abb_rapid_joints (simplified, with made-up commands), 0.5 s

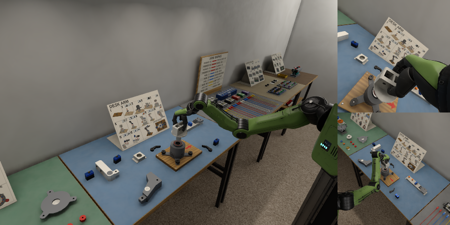R joints 43 30 83 -99 37, 609 -448 216, 0 0 -100, 60 -80 0, 33, tips 14 22 124, 23 70 125, 5 70 125, -11 43 56. Torso joints 712. Base. Camera 858 523 826, -16 -87 -46, -99 15 6
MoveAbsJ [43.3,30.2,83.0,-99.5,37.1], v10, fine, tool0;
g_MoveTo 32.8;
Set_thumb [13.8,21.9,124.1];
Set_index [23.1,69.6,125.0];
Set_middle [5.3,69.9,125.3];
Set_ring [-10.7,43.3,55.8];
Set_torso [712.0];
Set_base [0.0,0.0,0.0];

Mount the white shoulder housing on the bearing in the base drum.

MoveAbsJ [42.1,29.8,81.5,-97.4,38.8], v40, fine, tool0;
g_MoveTo 18.1;
Set_thumb [16.1,54.8,113.2];
Set_index [21.6,52.3,120.1];
Set_middle [5.5,52.9,118.6];
Set_ring [-10.7,43.4,55.8];
Set_base [-0.2,0.0,0.0];
